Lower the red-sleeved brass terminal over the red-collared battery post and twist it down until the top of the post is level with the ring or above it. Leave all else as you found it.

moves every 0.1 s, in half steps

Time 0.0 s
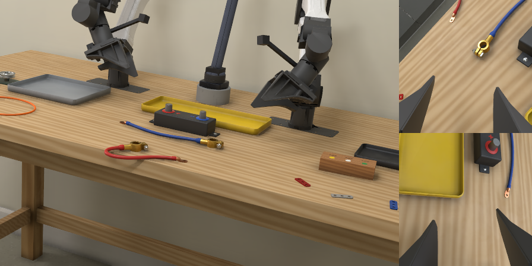C518 R462601697541574447475453415075 L542600631447571453484546588075

hold
L490498497496508496500
L475492489489522491500
L457488481479538483500
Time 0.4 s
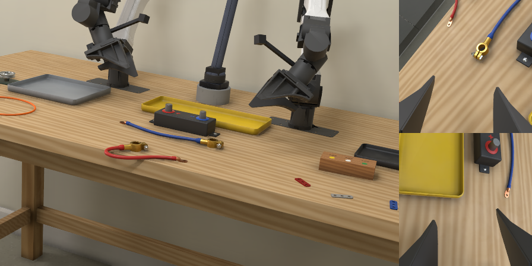C518 R462601697541574447475453415075 L540600631446571455491548587075

L440488474471552478500
L432494472468560474500
L430500472468562472500
L430500472468562474500
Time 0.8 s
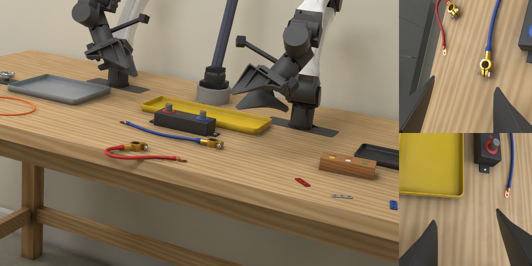C518 R462601697541574447475453415075 L526599626441572464536563569075

L428502472468562474500
L426502472468562472500
L426502474468562472500
L426502474468564472500
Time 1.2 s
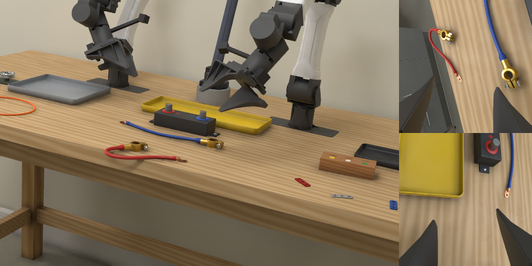C518 R462601697541574447475453415075 L511599621441577474570564531075

L428506474470564472500
L430508474470562472500
L430512474470562472500
L432514476470564472500
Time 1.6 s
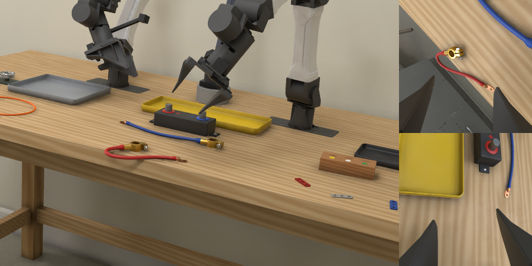C518 R462601697541574447475453415075 L499600616446582480584554490075

L432518476470564472500
L435520478470562472500
L437522478470562472500
L439526478470564472500
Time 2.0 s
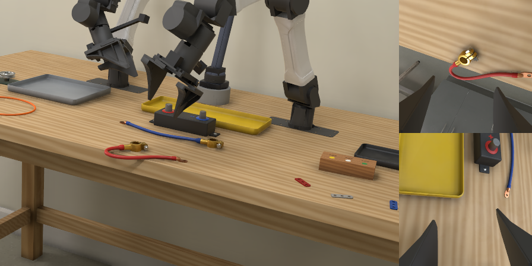C518 R462601697541574447475453415075 L485603611455588484575528440075

L438530476470564472500
L442534475472560474500
L449534477474554475500
L461536482481540481500
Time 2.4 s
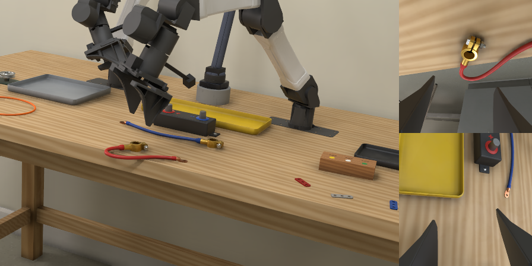C518 R462601697541574447475453415075 L474609606463592483549503413075

L473534490489522489500
L486526495
L492514496498504498500
hold
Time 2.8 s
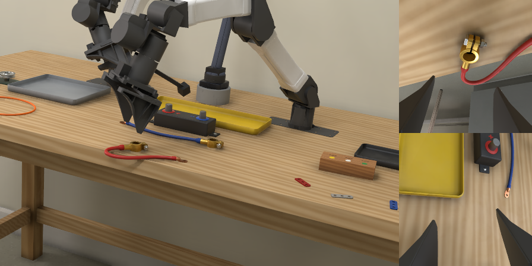C518 R462601697541574447475453415075 L471612605465592483543499410075

hold
L498508498500500498460
L492516496500500498460
L486526497500500496465
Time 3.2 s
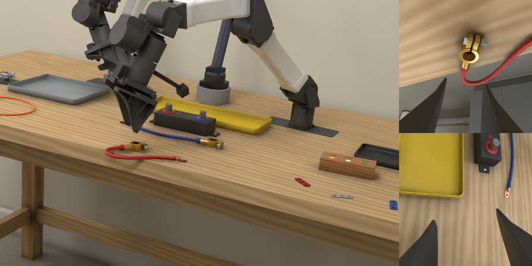C518 R462601697541574447475453415075 L470614604465592483543499410036

L482536495500502496500
L482544495500502496500
L488548497
L494544498500500496500
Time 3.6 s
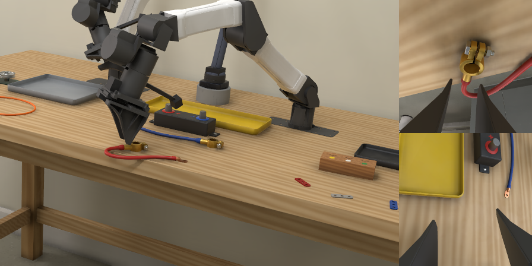C518 R462601697541574447475453415075 L467621604467593483542498409033

L496534500500500498500
L496524500
hold
hold
hold
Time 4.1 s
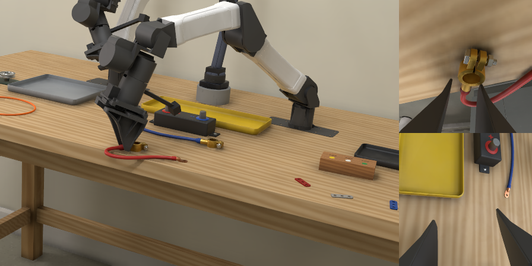C518 R462601697541574447475453415075 L467624604467593483542498409033

L498508500500500498496
L498510500500498500467
L498508500
L498506502
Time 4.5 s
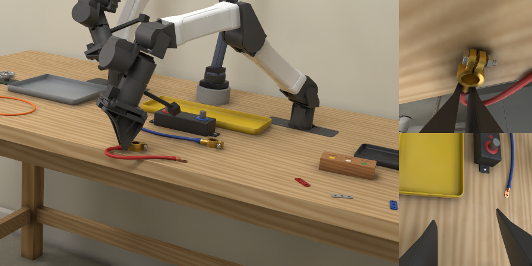C518 R462601697541574447475453415075 L467625603467593483543499410011

hold
L498506502
L498506500500500498500
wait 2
L498484504
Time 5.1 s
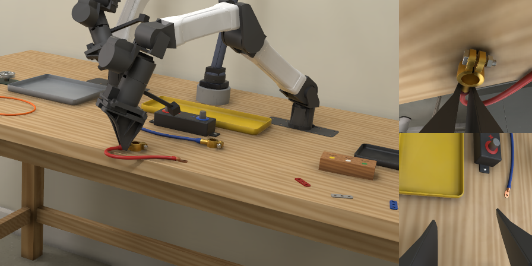C518 R462601697541574447475453415075 L467625603468593483543498410011

L498460508
L501430518500506500500
L506408532500514502500
L509400552498520504500
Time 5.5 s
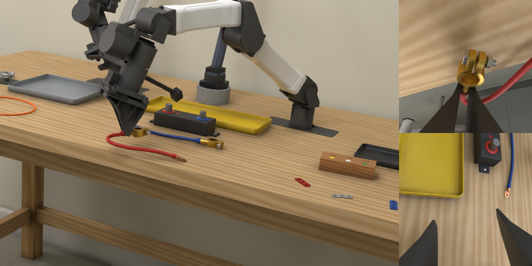C518 R462601697541574447475453415075 L468615607468594486539499408011

L512400567498522504500
L513414579498524506500
L517430589498524506500
L526452601498524504500
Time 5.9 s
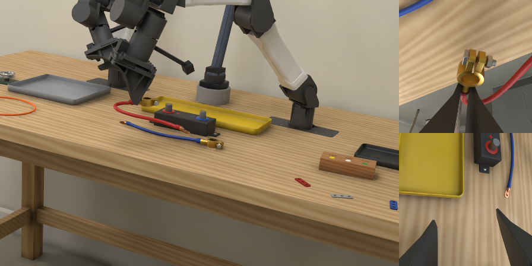C518 R462601697541574447475453415075 L471600622465593491524500403011

L528468604498524502500
L530480604500524502500
L528486600500524504500
L530500598498520504500
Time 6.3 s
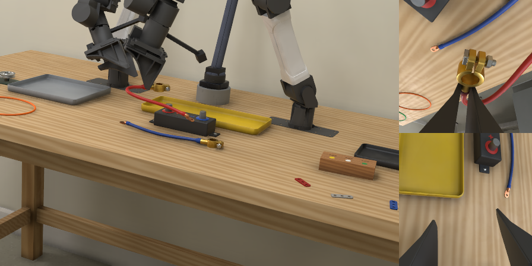C518 R462601697541574447475453415075 L476598640464593496511500401011

L530514592498514504500
L525530579498506502500
L519538557
L512534533
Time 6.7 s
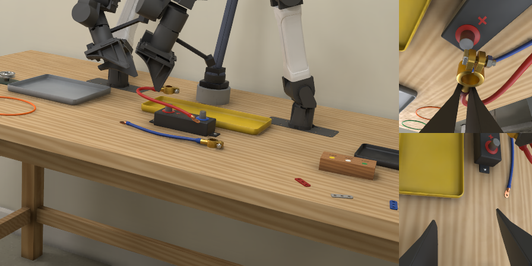C518 R462601697541574447475453415075 L482604658463593499503500400011

L505522514
hold
L496496498
hold
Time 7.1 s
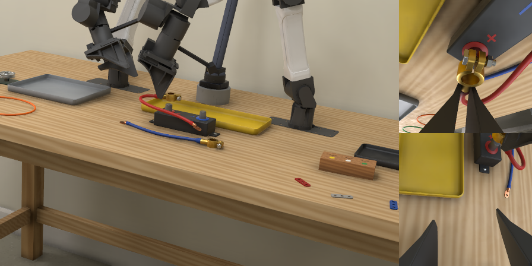C518 R462601697541574447475453415075 L483608660464593499502500400011

hold
hold
L493494490494500506500
L489498487494500508500
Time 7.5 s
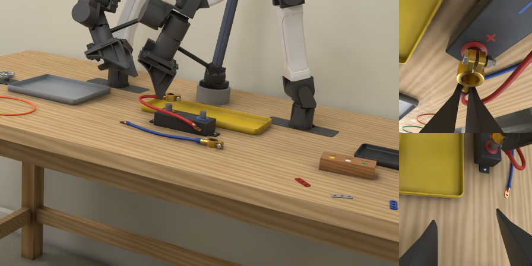C518 R462601697541574447475453415075 L483609659463593499503500400011

L489500491
L494500494
L496502494
L498506494
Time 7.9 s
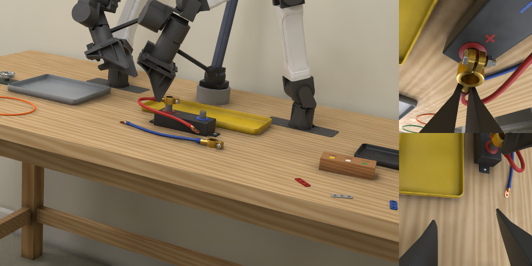C518 R462601697541574447475453415075 L482611659462592498502499400011

L496506494
L496508496498500502500
L496506496
hold
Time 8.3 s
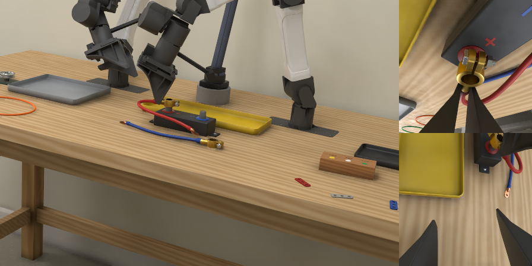C518 R462601697541574447475453415075 L482612659461592498502499400011

hold
hold
hold
hold
L496508494496492502500
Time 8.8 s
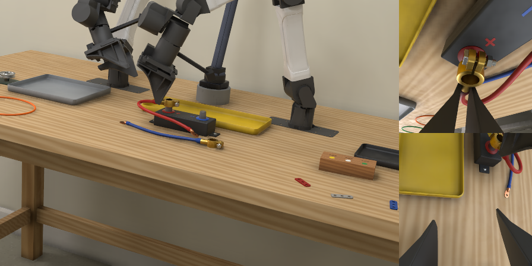C518 R462601697541574447475453415075 L482612659461592498502499400011

L496518492496486502500
L496526492498492502500
L494528496498506502500
L492524502498520502500
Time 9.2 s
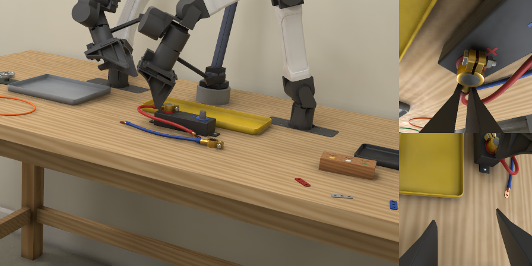C518 R462601697541574447475453415075 L482615659461592497506499400012

L494530500498530500500
L494530502498536500500
L494528504498542500500
L496528504498544500500
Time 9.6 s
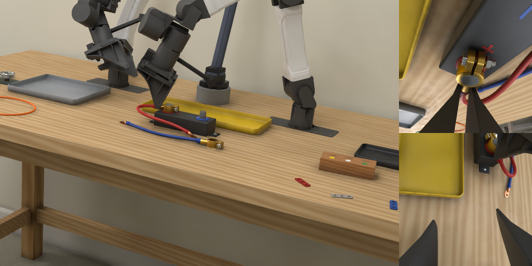C518 R462601697541574447475453415075 L482616660461592504487499401012

L496526502498542498500
L498510498496528498500
L498494496494514500500
L498492492
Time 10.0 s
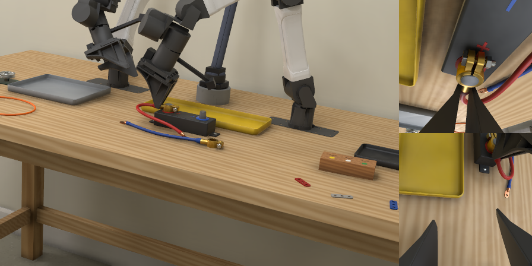C518 R462601697541574447475453415075 L482615661462592510473499404012

L498492492496506500500
hold
hold
L497492490494506500510
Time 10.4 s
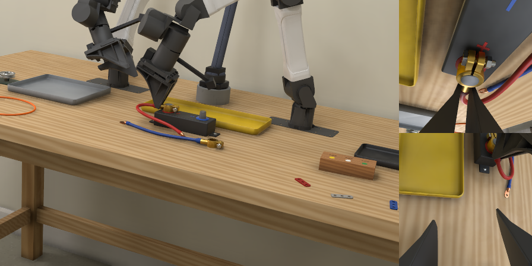C518 R462601697541574447475453415075 L482615661462592510473499404012

L498492492496506500509
hold
hold
L500490496496504500503
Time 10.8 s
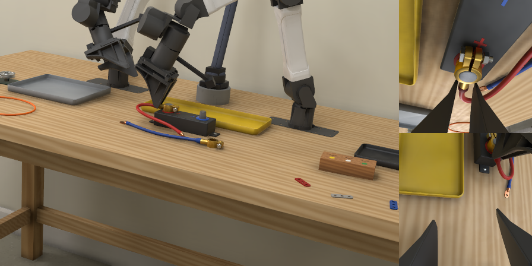C518 R462601697541574447475453415075 L482615661462592510471498404021

L500478496498502502500
L504456494500500502506
L508432496
L512418495498502504540
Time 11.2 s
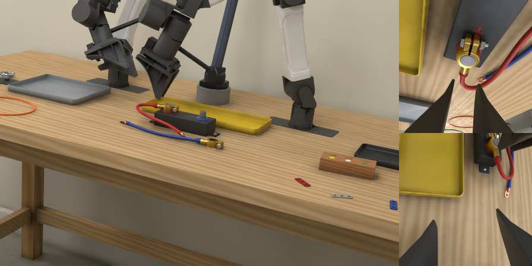C518 R462601697541574447475453415075 L483606660462592510471498404039

L520422495500500504540
L524436495500498504525
L522448495
L516464499
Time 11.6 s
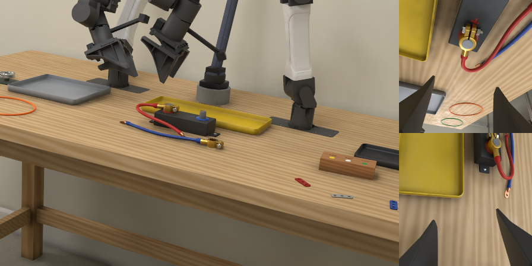C518 R462601697541574447475453415075 L487595659460591509472498404075

L508478500
hold
hold
L500492500
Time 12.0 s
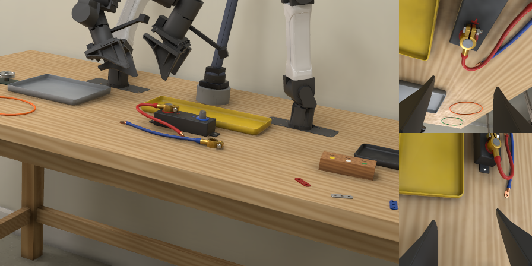C518 R462601697541574447475453415075 L488594659461591509472498404075

hold
hold
hold
hold
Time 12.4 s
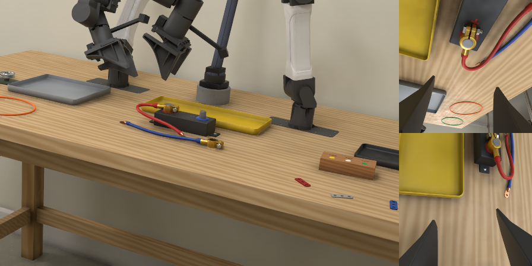C518 R462601697541574447475453415075 L488594659461591509472498404075

hold
hold
hold
hold
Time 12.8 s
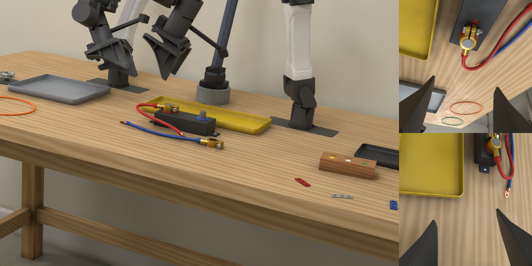C518 R462601697541574447475453415075 L488594659461591509472498404075

done
